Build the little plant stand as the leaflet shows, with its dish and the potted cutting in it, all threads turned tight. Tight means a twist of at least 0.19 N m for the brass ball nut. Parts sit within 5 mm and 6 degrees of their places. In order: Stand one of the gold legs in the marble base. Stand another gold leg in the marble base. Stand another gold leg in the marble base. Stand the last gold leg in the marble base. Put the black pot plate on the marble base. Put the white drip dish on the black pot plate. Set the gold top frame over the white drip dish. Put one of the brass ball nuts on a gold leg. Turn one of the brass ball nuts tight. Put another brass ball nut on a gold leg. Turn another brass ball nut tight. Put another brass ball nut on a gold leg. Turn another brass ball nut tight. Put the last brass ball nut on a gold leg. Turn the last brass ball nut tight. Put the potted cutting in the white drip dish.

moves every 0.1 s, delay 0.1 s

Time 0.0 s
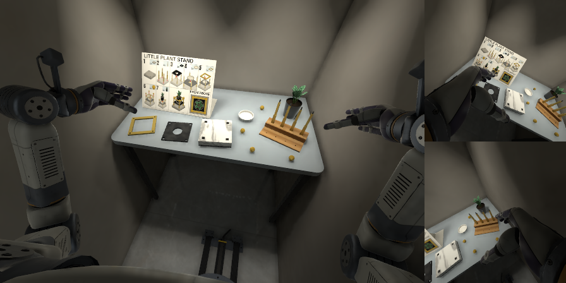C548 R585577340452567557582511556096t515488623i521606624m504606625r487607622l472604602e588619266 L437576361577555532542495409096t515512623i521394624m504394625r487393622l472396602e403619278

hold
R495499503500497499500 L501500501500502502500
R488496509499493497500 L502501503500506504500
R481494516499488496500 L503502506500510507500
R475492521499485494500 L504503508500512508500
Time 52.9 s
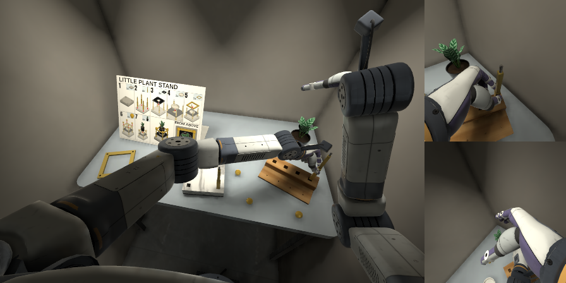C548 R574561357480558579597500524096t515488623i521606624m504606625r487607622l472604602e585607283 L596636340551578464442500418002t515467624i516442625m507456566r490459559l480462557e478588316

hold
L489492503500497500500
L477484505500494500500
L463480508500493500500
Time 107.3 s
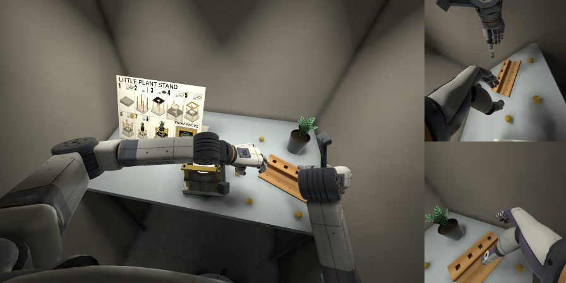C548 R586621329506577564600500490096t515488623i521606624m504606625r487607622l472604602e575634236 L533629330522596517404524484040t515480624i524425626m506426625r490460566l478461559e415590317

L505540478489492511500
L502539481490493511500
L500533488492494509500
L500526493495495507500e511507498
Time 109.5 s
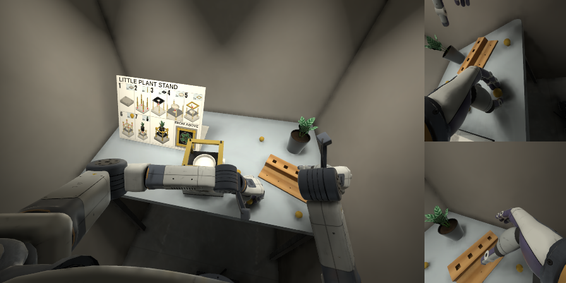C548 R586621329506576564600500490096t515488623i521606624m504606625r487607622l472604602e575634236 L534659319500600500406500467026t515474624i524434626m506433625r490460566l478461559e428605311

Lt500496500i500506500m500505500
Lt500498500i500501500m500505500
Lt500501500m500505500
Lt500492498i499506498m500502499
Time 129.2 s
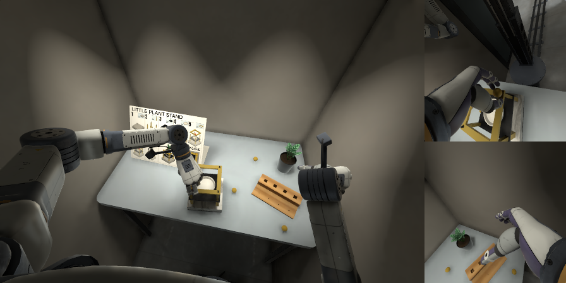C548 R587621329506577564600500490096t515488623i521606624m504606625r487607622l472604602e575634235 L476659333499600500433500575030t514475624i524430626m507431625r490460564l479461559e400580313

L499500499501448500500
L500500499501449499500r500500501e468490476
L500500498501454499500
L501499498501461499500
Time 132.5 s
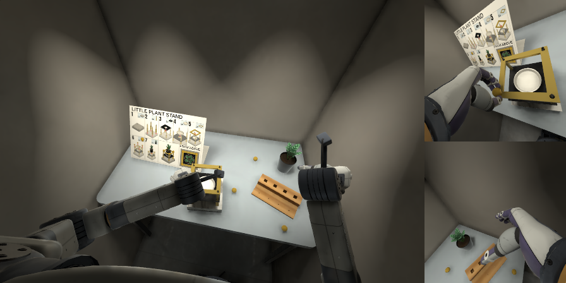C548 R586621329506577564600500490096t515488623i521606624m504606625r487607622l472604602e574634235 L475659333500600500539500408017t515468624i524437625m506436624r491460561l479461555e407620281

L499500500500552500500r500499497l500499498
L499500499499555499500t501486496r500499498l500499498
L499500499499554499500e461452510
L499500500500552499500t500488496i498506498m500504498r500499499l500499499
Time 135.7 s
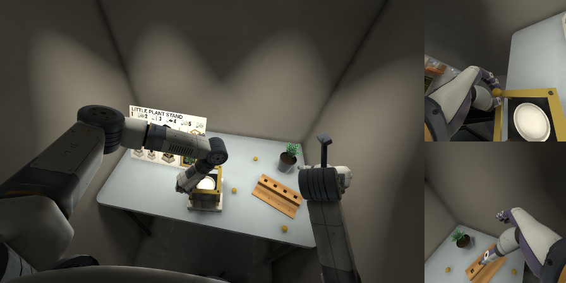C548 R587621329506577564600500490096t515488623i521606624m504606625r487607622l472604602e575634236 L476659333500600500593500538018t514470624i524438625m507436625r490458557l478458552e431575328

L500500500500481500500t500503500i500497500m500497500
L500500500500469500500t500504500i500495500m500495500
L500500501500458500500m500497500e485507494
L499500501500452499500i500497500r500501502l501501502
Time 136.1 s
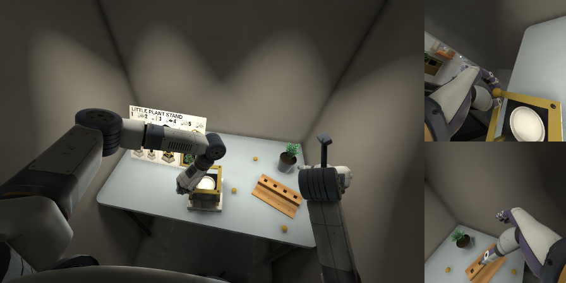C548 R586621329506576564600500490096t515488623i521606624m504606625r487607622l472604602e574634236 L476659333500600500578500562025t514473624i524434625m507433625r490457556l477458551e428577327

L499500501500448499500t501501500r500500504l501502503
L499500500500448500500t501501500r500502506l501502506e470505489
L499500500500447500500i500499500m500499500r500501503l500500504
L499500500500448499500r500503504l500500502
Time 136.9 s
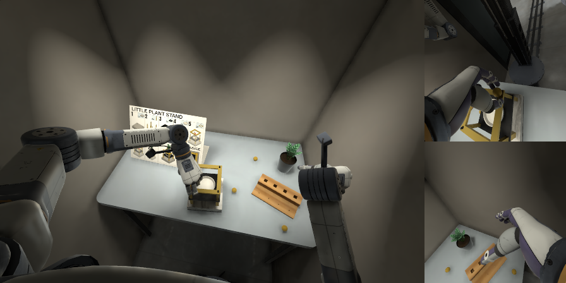C548 R587621329506577564600500490096t515488623i521606624m504606625r487607622l472604602e575634236 L475659333499600500444500583030t515475624i524431625m507430625r490461564l479460558e402581315

L499500499500449499500r500499501
L500500499501451500500
L500500499501456500500
L501499499501461499500
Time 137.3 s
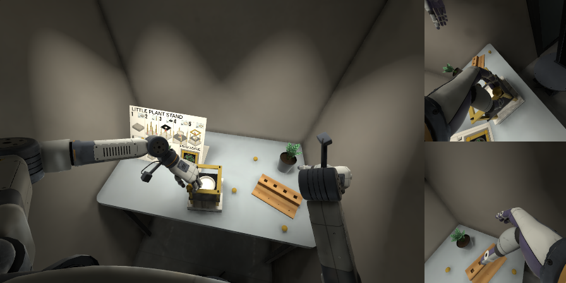C548 R587621329506576564600500490096t515488623i521606624m504606625r487607622l472604602e575634236 L475659333499600499402499521030t515475624i524431625m507430625r490460566l478460560e388578305

L501500498501465499500e486508480
L502500498500465499500e488524473
L501500498500463500500e492535468
L500500499501462500500e498536470
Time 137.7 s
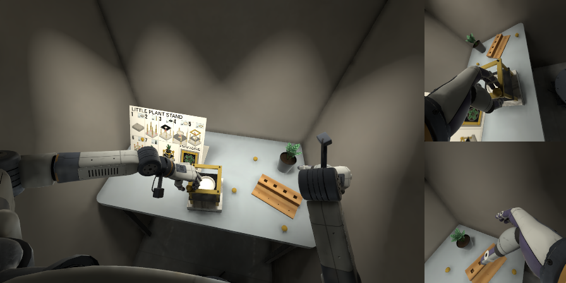C548 R587621329506577564600500490096t515488623i521606624m504606625r487607622l472604602e575634235 L475659332500600499408499461030t515475624i524431625m507430625r490460566l478460560e381585293

L500500500501458500500
L501499501501453500500
L501499501501450500500
L501500501501448501500
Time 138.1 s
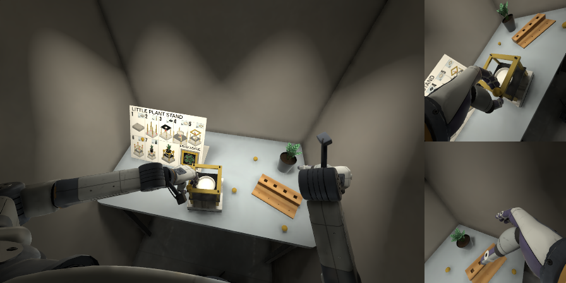C548 R587621329506576564600500490096t515488623i521606624m504606625r487607622l472604602e575634236 L476659332500600499441500419030t515475624i524431625m507430625r490460566l478460560e383596286

L501500500500447501500
L501500499500447501500e548543495
L501500499500455501500
L502500499500465501500
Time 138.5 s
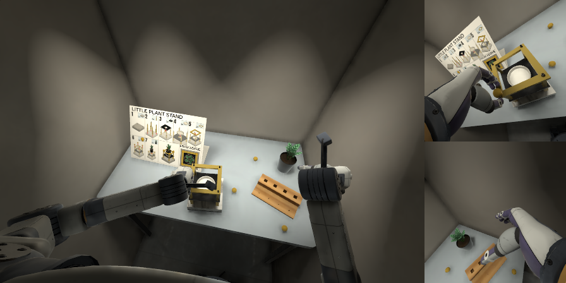C548 R587621329506577564600500490096t515488623i521606624m504606625r487607622l472604602e575634236 L476659333501600500513500401030t515475624i524431625m507430625r490460566l478460560e399614281

L501501499499479501500
hold
hold
L499500500500500501500
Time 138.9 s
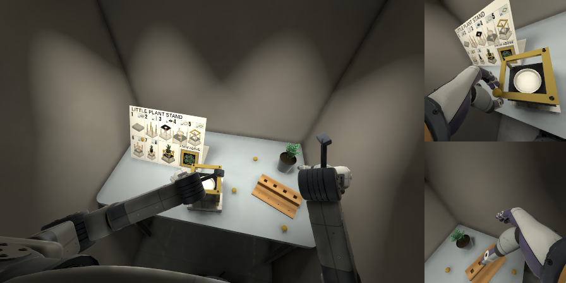C548 R586621329506577564600500490096t515488623i521606624m504606625r487607622l472604602e574634235 L476659332501600500545500411030t515475624i524431625m507430625r490460566l478460560e409621280

L500500500
Lt500495500i500504500m500504500
hold
Lt500495500i500504500m500504500
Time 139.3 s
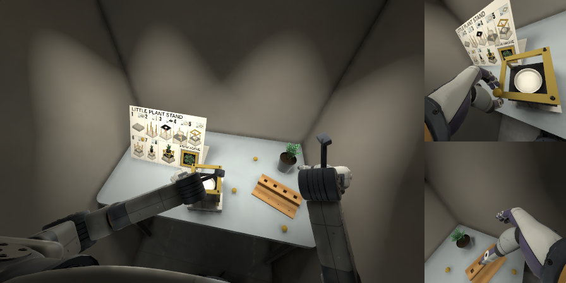C548 R587621329506577564600500490096t515488623i521606624m504606625r487607622l472604602e575634235 L476659332500600500545500411028t515474624i524431625m507431625r490460566l478460560e410621281

Lt500500499i499500500m499500500
Lt500492498i499503499m499503499r500500499l501500499
Lt502481494i499509498m499508497r500500497l501500498
Lt503472489i498514495m500513494l501500497
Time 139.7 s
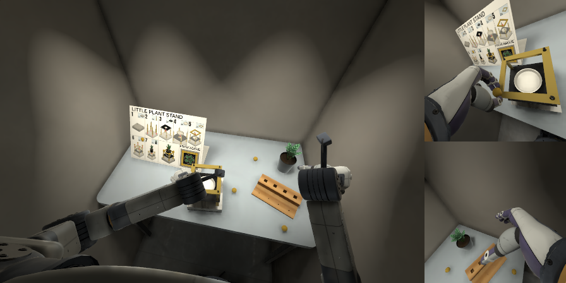C548 R587621329506577564600500490096t515488623i521606624m504606625r487607622l472604602e575634235 L476659332500600500545500411019t515469624i523435625m506435625r490460565l479460559e410621281

Lt503472488i498514495m500514494r500500497
Lt503475490m500513495r500500497l500500498
Lt502477491i498513496r500500497l500500498
L500499500500501500500t502479492i498512496m500511496r500500497l500500498
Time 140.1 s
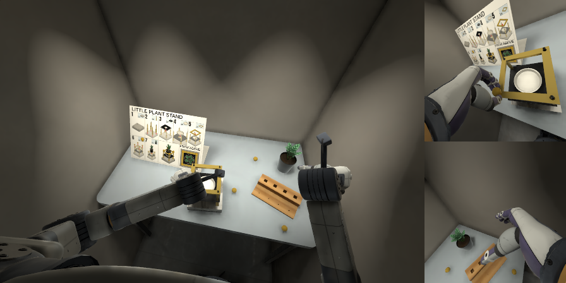C548 R587621329506577564600500490096t515488623i521606624m504606625r487607622l472604602e575634235 L476659332500600500545500411016t515467623i524436625m506436624r490460561l479460556e410621281

L500499500500508500500t502481493i499510497m500510496r500499497l500499498
L500500500500519500500t501484494i499509497m500508497l500499498
L499500500500534500500t501485495i499508498r500499498l500499498e463475505
L499500500500547500500t500487496i498507498m500507498r500499498l500499498
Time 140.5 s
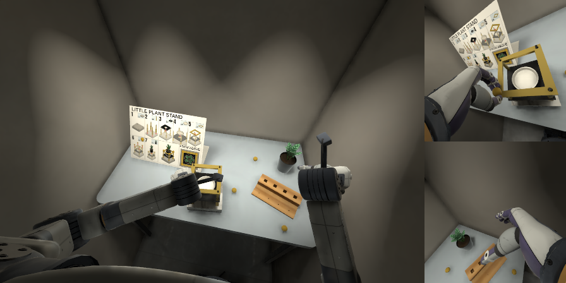C548 R586621329506576564600500490096t515488623i521606624m504606625r487607622l472604602e574634236 L476659333499600500520500402016t516467623i524436625m506436624r490459558l478459553e401616282

L499500500500553500500l500499498
L499500500499554499500m500506498r499499499
L500500500499554499500i499507498r499499499e466453512
L500500500499551499500
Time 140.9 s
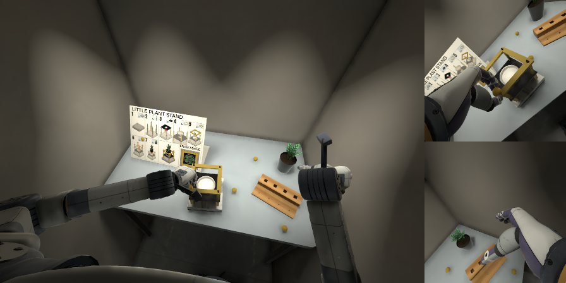C548 R587621329506576564600500490096t515488623i521606624m504606625r487607622l472604602e575634236 L476659333499600500453499412017t516468624i523436625m506436625r490458556l478458551e388603284

L499500500500546499500
L500500500500540499500e495469520
L500500501499537499500
L499500501499535499500
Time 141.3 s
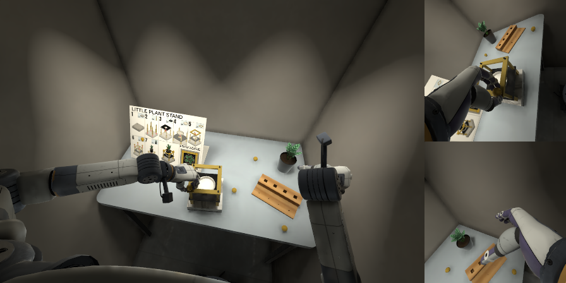C548 R587621329506576564600500490096t515488623i521606624m504606625r487607622l472604602e575634236 L476659332499600500409499458017t516468624i524436625m506436625r490458556l478458551e381587291

L500500501500535499500
L501500501500535500500
L500500501500540500500
L501500500499546500500
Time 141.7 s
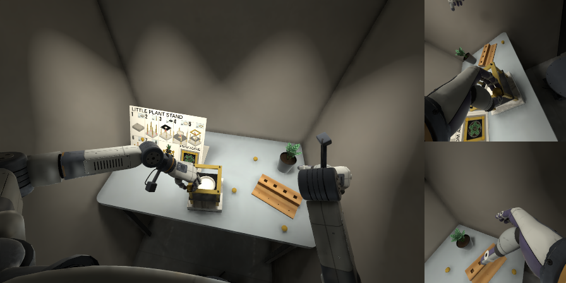C548 R587621329506577564600500490096t515488623i521606624m504606625r487607622l472604602e575634236 L475659333499600501400499507017t516468624i524436625m506436625r490458556l478458551e385582299

L501500500499551500500
L501500500499554500500e537505529
L501500500500555500500
L501500500500555501500
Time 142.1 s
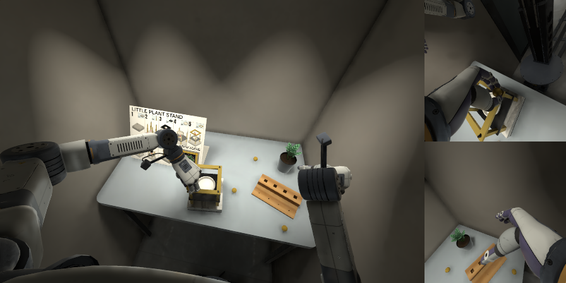C548 R587621329506577564600500490096t515488623i521606624m504606625r487607622l472604602e575634235 L475659333501600500432500573017t516468624i524436625m506436625r490458556l478458551e396585308

L501500500500555501500e543499525
L501500500500556501500e543492525
L500500500500554501500
L500500500500554501500e534491516
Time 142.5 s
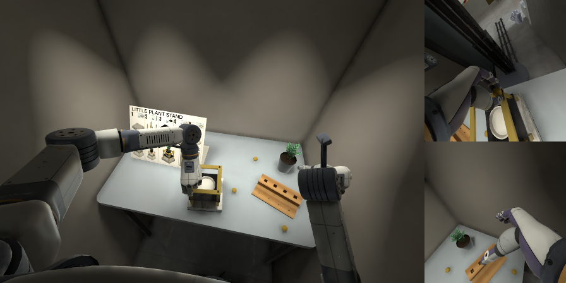C548 R587621329506577564600500490096t515488623i521606624m504606625r487607622l472604602e575634235 L476659333501600500505500600017t516468624i524436625m506436625r490458556l478458551e413584319

L500500499501556501500
L500500499501556501500
L500500500501551501500e521486510
L500500500501542501500e518479511
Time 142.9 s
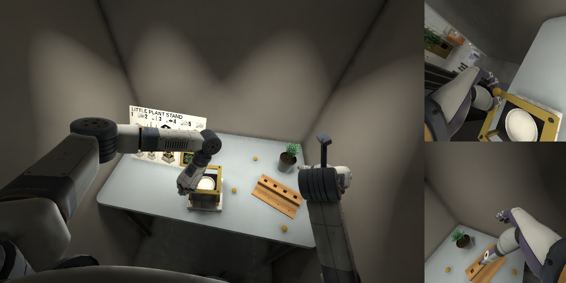C548 R586621329506577564600500490096t515488623i521606624m504606625r487607622l472604602e574634236 L476659333501600499575500566017t516468624i524436625m506436625r490458556l478458551e425581325

L500500500501530501500
L500500500500514501500
Lt499487496
hold
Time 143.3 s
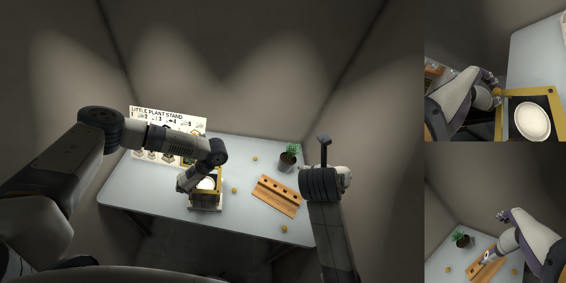C548 R586621329506577564600500490096t515488623i521606624m504606625r487607622l472604602e574634236 L476659333500600500593500536017t516468624i524436625m506436625r490458556l478458551e430575328

hold
L500500500500496500500t499492498i500504499m500503499
L500500500500491500500t500499500i500501500m500501500
L500500500500480500500t500502500i500498500m500498500
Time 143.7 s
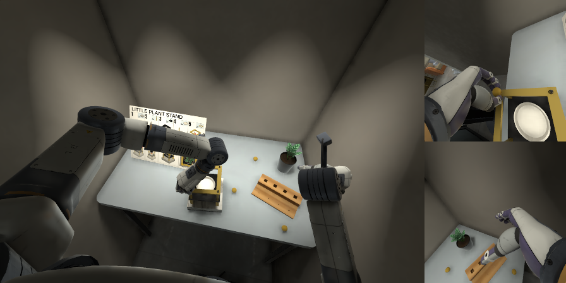C548 R586621329506576564600500490096t515488623i521606624m504606625r487607622l472604602e574634236 L476659333500600500591500542018t515469624i524436625m506436625r490458556l478458551e430576328

L500500500501468500500t501504500i499496500m500496500
L499500500501457500500e486507495
L499500500500451500500i500498500
L499500501500447499500t499502500m500499500r500500503l501502502
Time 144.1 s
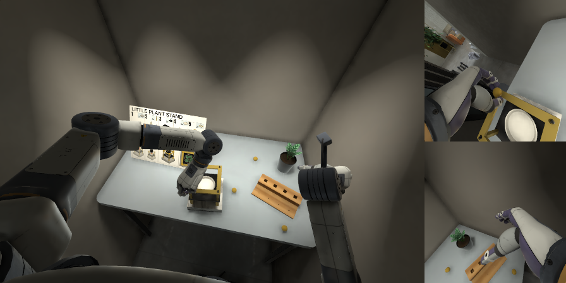C548 R586621329506577564600500490096t515488623i521606624m504606625r487607622l472604602e574634236 L476659333499600501553500585026t516473624i523432625m506432625r490458556l478458551e425579325

L499500500500446499500t499502500i500499500m500499500r500501504l500501503e468506488
L499500500500447499500t499502500r500502507l501502506
L499500500500447499500r500500504
L499500500500447499500t500501500r500500503l500500502e459502479
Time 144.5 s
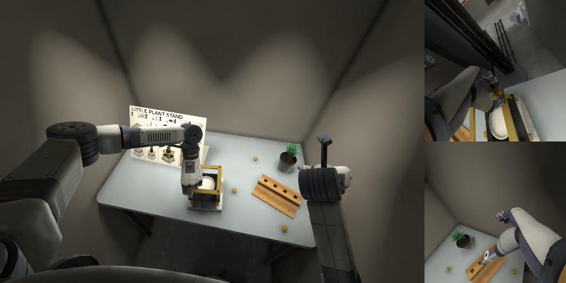C548 R587621329506576564600500490096t515488623i521606624m504606625r487607622l472604602e575634235 L476659333499600500486500599028t515474624i523431625m506431625r490459562l478460556e415581321

L499500500500447499500r500500502l500500502
L499500500500447499500r500500502e458495475
L499500499501447499500r500500502l501501502
L500499499501449500500
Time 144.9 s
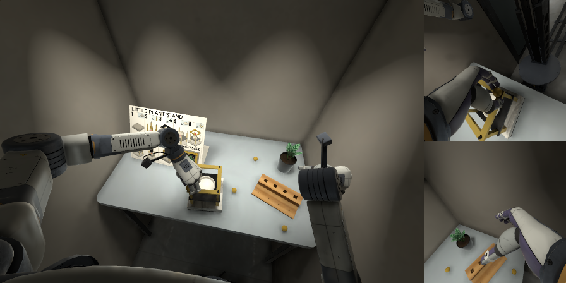C548 R587621329506577564600500490096t515488623i521606624m504606625r487607622l472604602e575634236 L475659333499600500415499553029t515475624i523431625m506431625r490459565l478461559e394580309

L500499499501453499500r500501501
L500500499501458499500
L501500498500462499500
L502500498500465499500e487508481
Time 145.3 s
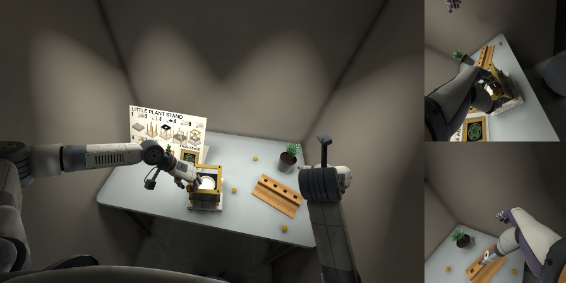C548 R587621329506576564600500490096t515488623i521606624m504606625r487607622l472604602e575634236 L475659333499600500400499498029t515475624i523431625m506431625r490460566l479461559e386578303

L502500498500465499500e489524473
L500500498501462500500e493535467
L500499499501460500500e499537469
L500500500501456500500
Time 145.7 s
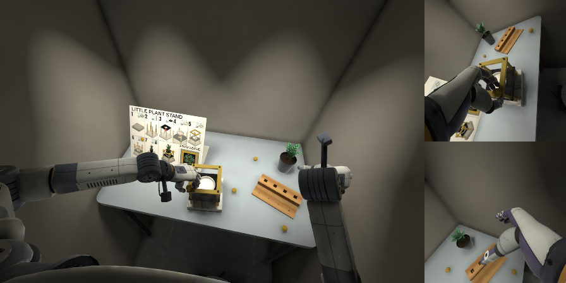C548 R587621329506577564600500490096t515488623i521606624m504606625r487607622l472604602e575634236 L476659332500600499415500448029t515475624i523431625m506431625r490460566l479461559e381586292

L501500501500451500500
L501500501501448501500
L501500501501447501500
L501500500500445501500e545546492
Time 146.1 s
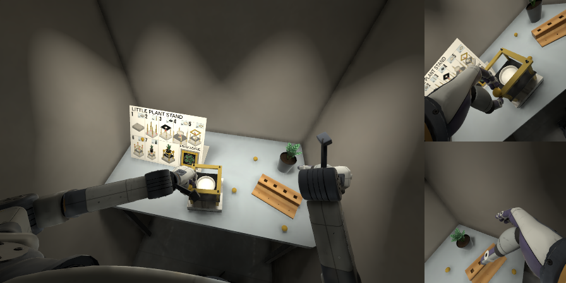C548 R587621329506577564600500490096t515488623i521606624m504606625r487607622l472604602e575634236 L476659333501600500479500402029t515475624i523431625m506431625r490460566l479461559e390607282

L501500500500445501500
L501500499500452501500
L501501498500461501500
L501500499499476502500e528514502
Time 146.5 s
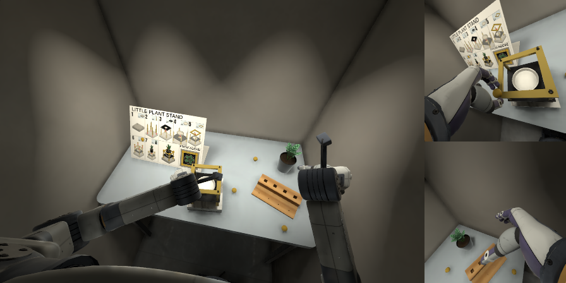C548 R586621329506577564600500490096t515488623i521606624m504606625r487607622l472604602e574634235 L476659333501600501541500409029t515475624i523431625m506431625r490460566l479461559e406620280

L501500499499490501500
hold
hold
L499500499500500501500t500499500i500501500m500502500
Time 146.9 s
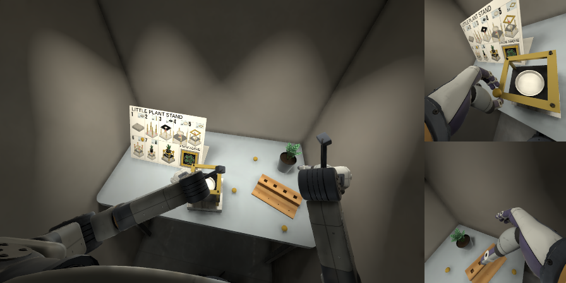C548 R587621329506577564600500490096t515488623i521606624m504606625r487607622l472604602e575634235 L476659332501600500554500416029t515475624i523431625m506431625r490460566l479461559e413623280

Lt500497500i500504500m500504500
Lm500504500
L500501500500502500500t499497500i500504500m500504500
L500501500500510500500t499497500i500503500
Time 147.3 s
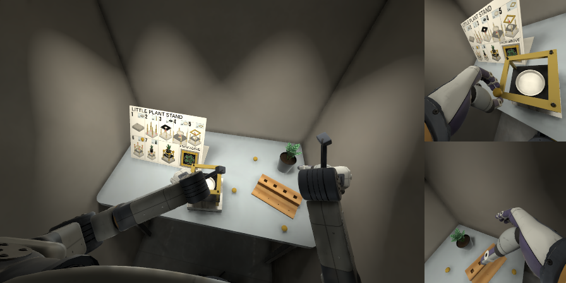C548 R586621329506576564600500490096t515488623i521606624m504606625r487607622l472604602e574634235 L476659332500600500554500416023t516472624i523435625m506435625r490460566l479461559e413623280

L499500499500520500500
L499500500500536500500t501490497i500505498m500505498r500500499l500499499
L499500500499549500500t503478492i499510496m499510495r500500497l500500498e449464506
L499500500499555500500t503475490i498512495m499512494l501500497
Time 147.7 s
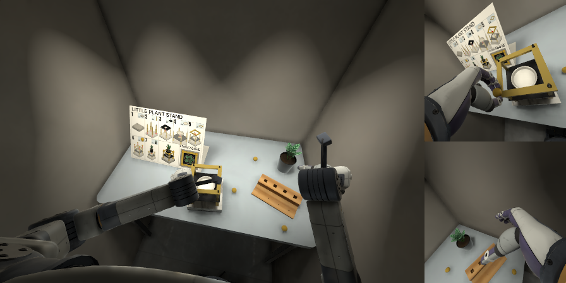C548 R586621329506576564600500490096t515488623i521606624m504606625r487607622l472604602e574634235 L476659332499600500518500402018t516469624i524437625m506437625r490460565l479461559e404618280

L499499500500556499500t502478492i498511497m499511496r500500497l501499497
L500498499500555499500t501478492i498512496m500511496r500500497
L500499499499553499500t500480493i498512497m500510496l500500498
L500499500499548499500t500482494i499511497m500509496r500500497l500500498
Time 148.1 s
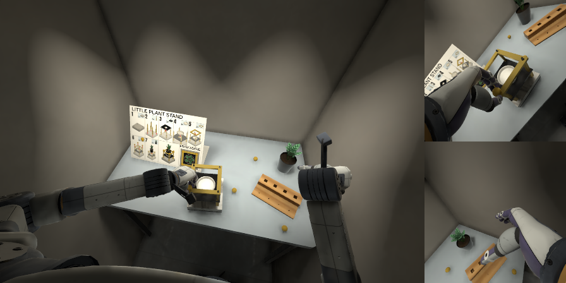C548 R587621329506576564600500490096t515488623i521606624m504606625r487607622l472604602e575634235 L476659332498600500442499419016t516468623i523437625m506438624r490460561l479460555e386600284

L499499501500541499500t500484495i499509498m500508497l500500498e492465522
L499499501500538499500t500486496i499508498m500507498r500499497l500499498
L499499501499536499500t500488496i499506498m500506498l500499498
L500500501499535499500t499490497i499505498m500505498r500499498
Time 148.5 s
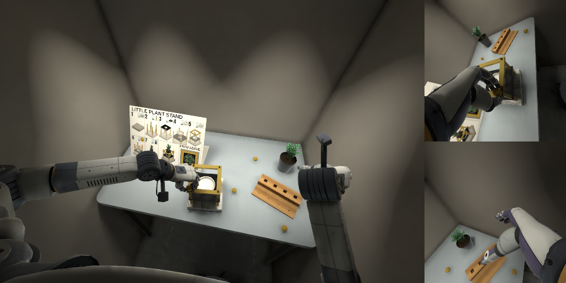C548 R587621329506577564600500490096t515488623i521606624m504606625r487607622l472604602e575634235 L475659332499600500406499467016t516469624i524437625m506438625r490459558l478460553e381586292

L500500501500536500500t499492498m500504499r500499498l500499499
L500499501500542500500i499504499l500499499
L500499501499547500500i499505499r500499499
L501499501499551500500t499491497m500504498r500498499
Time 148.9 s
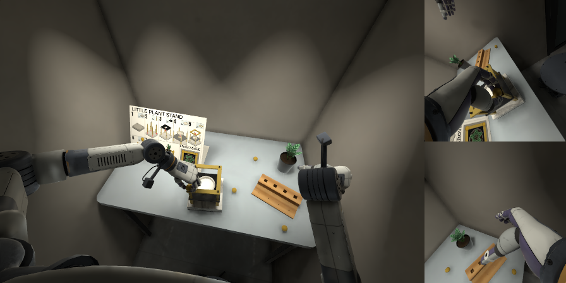C548 R587621329506576564600500490096t515488623i521606624m504606625r487607622l472604602e575634236 L475659333499600500403499523017t515469624i524437625m506438625r490458556l478458551e386583300

L501500500500555500500e537505529
L501500500500556500500
L501499501500556500500
L501499500500556501500t500490497e544499526
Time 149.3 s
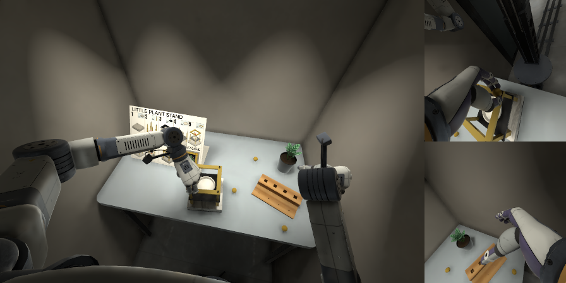C548 R587621329506577564600500490096t515488623i521606624m504606625r487607622l472604602e575634235 L475659332501600500448500586017t515470624i523437625m506438625r490457556l478458551e400586311

L501499500500556501500t500489497m500505498e542492525
L501499500500557501500t500487497i499507498m500506498
L500499500501556501500e535490517
L500499500501557501500
